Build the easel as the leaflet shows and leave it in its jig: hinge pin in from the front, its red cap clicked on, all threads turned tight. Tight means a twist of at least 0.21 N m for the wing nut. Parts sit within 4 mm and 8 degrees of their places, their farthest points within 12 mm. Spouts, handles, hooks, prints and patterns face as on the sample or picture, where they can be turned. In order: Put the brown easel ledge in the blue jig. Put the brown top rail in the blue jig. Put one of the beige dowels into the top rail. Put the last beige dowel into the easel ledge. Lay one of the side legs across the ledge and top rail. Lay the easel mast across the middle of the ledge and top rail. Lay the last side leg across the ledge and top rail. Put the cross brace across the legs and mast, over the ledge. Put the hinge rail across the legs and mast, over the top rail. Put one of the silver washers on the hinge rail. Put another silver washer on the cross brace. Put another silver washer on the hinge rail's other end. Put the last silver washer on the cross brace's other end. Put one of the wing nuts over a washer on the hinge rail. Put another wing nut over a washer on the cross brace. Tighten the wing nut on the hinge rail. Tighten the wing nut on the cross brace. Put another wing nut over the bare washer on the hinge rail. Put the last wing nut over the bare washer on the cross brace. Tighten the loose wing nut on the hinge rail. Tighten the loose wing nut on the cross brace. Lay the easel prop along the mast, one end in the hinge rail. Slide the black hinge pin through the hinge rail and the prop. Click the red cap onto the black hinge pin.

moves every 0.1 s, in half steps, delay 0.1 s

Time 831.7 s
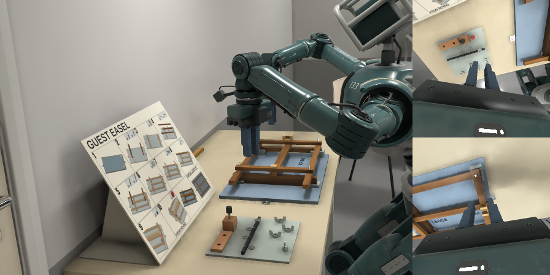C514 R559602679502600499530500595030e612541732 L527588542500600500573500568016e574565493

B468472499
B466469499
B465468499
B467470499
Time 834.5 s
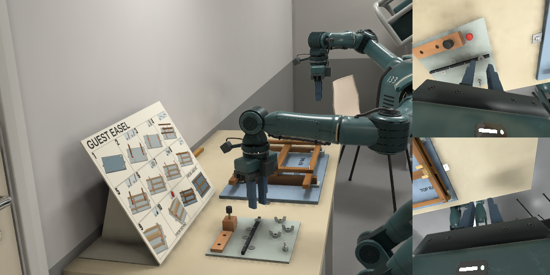C514 R603588704500600500531500595030e659541752 L526621536500600500574500567026e597571512

hold
hold
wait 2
L501508498
L502518494
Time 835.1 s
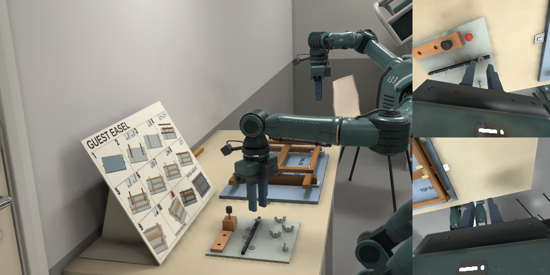C514 R603588704500600500531500595030e659541752 L527623536500600500574501568026e597571511

L502530494
L501536498
L500532500
L500526500
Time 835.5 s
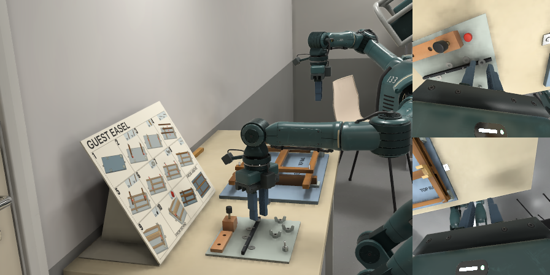C514 R602588704500600500531500595030e659541752 L527630535500600500574501568026e597572511

L500514500
hold
L500508500501500498474
hold
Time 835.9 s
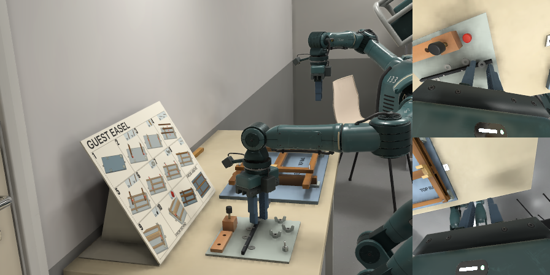C514 R603588704500600500531500595030e659541752 L526630535499600500574501568018e597573511

hold
hold
hold
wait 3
L503496499
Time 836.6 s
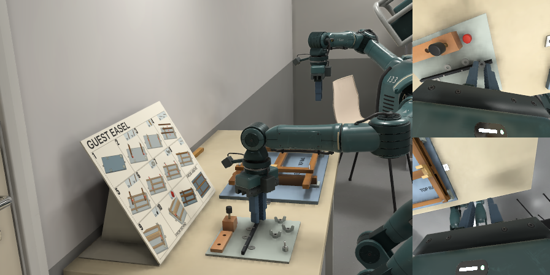C514 R603588704500600500531500595030e659541752 L527630535499600500574501568015e597573511

L502482501
Re500500500 L502458516e497484501
L505444536
L509454568
